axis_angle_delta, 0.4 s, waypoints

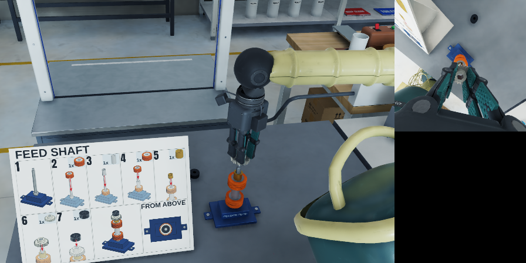R 521 -248 239, 1 0 -100, 0 -100 0, 23. Base. Camera 42 306 850, 60 -51 -61, -62 -78 4

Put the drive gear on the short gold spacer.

position: 0.0 0.0 -2.7; rotation: 0.04 0.03 -1.00 0.4; gripper: 1.4
base: 0.0 0.0 0.0
